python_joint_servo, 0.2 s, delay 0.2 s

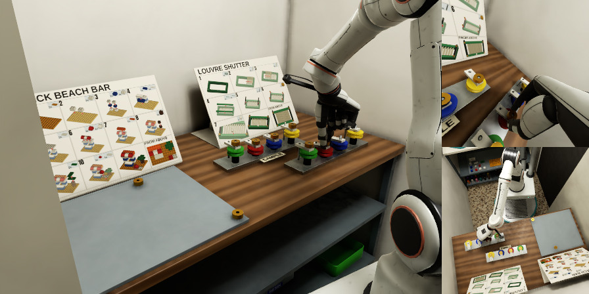R joints 20 15 108 -57 45 69, 598 -288 896, 2 0 -100, 37 -93 1, 9, tips 18 44 177, 24 86 179, 9 63 99, -14 59 89, -31 58 80. Torso joints 427. Base. Camera -155 471 1330, 81 -41 -41, -45 -89 -1
arm.servo_j([0.354, 0.265, 1.886, -0.997, 0.784, 1.199])
arm.gripper.move(0.009)
arm.move_thumb(0.018, 0.044, 0.177)
arm.move_index(0.024, 0.086, 0.179)
arm.move_middle(0.009, 0.063, 0.099)
arm.move_ring(-0.014, 0.059, 0.089)
arm.move_little(-0.031, 0.058, 0.080)
torso.move(0.427)
base.move(0.000, 0.000, 0.000)

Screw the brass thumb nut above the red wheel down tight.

arm.servo_j([0.353, 0.265, 1.885, -0.994, 0.786, 1.197])
arm.gripper.move(0.016)
arm.move_thumb(0.019, 0.040, 0.176)
arm.move_index(0.023, 0.092, 0.178)
arm.move_little(-0.030, 0.058, 0.080)
